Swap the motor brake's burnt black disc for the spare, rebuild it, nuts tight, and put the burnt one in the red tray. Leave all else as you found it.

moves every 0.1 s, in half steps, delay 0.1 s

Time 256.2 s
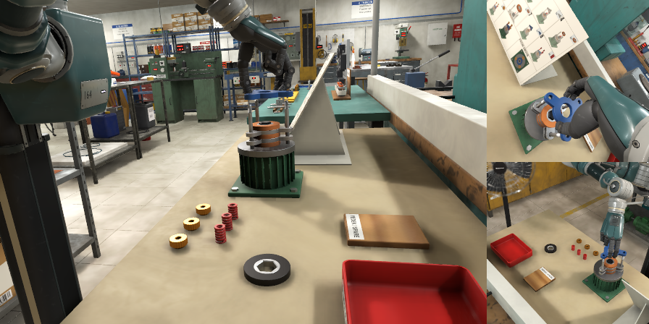C516 R510512431499600500592501539051t515514625i524579625m507581625r490543556l478542550e455463345

hold
hold
R496502505501496498500
R494508504501494498500
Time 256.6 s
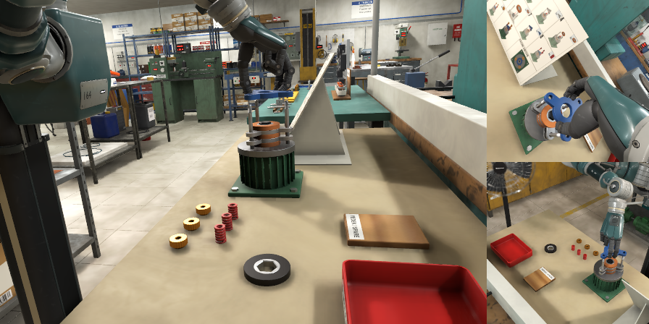C516 R510512430500600500592500539051t515514625i524579625m507581625r490543556l478542550e455463344

R493522502500496500500
R496538501
R497548501
R497546501
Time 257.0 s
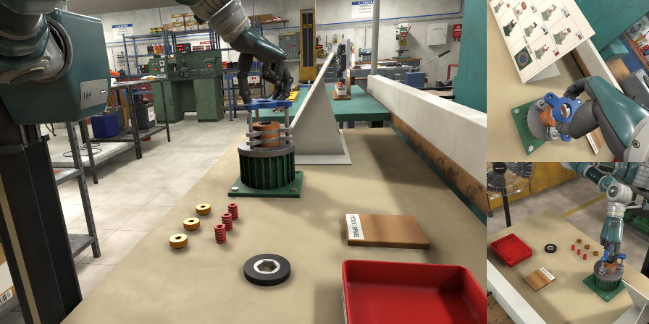C516 R510519430500600500591500541051t515514625i524579625m507581625r490543556l478542550e455467343

R497538503t501535491m499478494
R497530503t500527494i499488498m499483496
R499516502498502499500t500509499i500496500m500494499e502500501
Rt501500500i500501500m501500500
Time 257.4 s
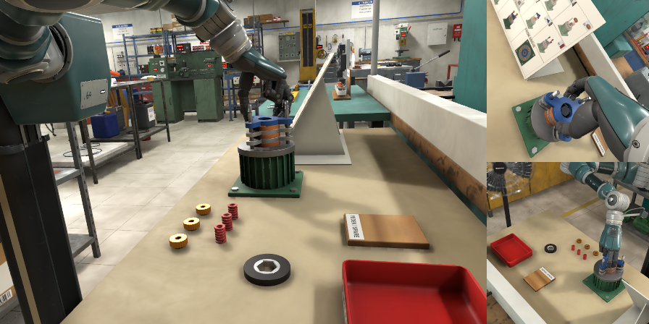C516 R510526430500600500591500541052t515513624i524579625m506581625r490543556l478542550e456469344

Rt501499500i500502500m500502500
R497500501t500499500i500502500m500502500
Rt500499500i500503500m500502500
Rt500494500i500505500m500505500r500499501l500499501
Rt500494500i500506500m500508500r500499502l501497503
